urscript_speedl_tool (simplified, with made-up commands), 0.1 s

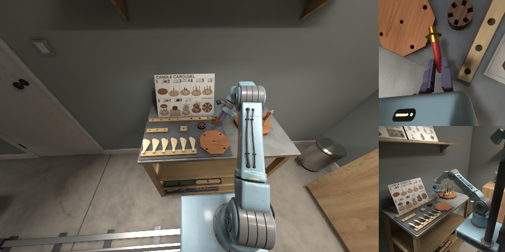R 200 584 613, -52 76 -38, -57 2 82, 12. Base. Camera 661, 0 73 68, 100 0 0

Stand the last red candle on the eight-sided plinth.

speedl(in_tool([0.094, -0.082, -0.236, 0.15, -0.83, -0.17]), a=5)
rq_move(254)
set_base([0.000, 0.000, 0.00])
